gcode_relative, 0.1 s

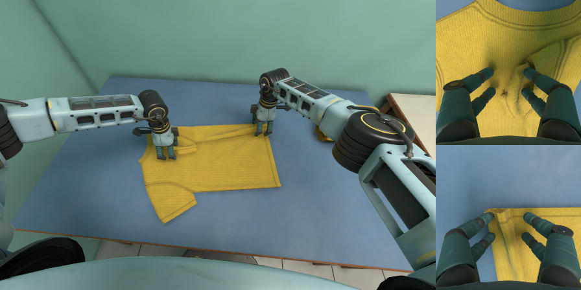R 606 -115 21, 1 0 -100, -99 -14 -1, 46, tips 19 -31 131, 19 31 131, -19 30 131, -19 -31 131. L 465 218 23, 0 1 -100, 99 14 0, 45, tips 19 31 131, 19 -30 131, -19 -29 131, -19 30 131. Base. Head 6 56. Camera 125 8 593, 55 5 -83, 10 -100 0

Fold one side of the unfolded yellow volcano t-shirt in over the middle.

T1 G91 G1 X-1.5 Y0.0 Z0.1 A0.0 B0.0 C0.0 S29.8
T1 M100 (thumb) 0.0 5.0 -1.1
T1 M100 (index) 0.0 -7.1 -1.5
T1 M100 (middle) 0.0 -7.2 -1.6
T1 M100 (ring) 0.0 6.8 -1.5
T2 G91 G1 X-1.3 Y-0.4 Z0.1 A0.0 B0.0 C0.0 S17.1
T2 M100 (thumb) 0.0 3.6 1.0
T2 M100 (index) 0.0 -5.7 1.4
T2 M100 (middle) 0.0 -6.4 1.5
T2 M100 (ring) 0.0 5.3 1.4
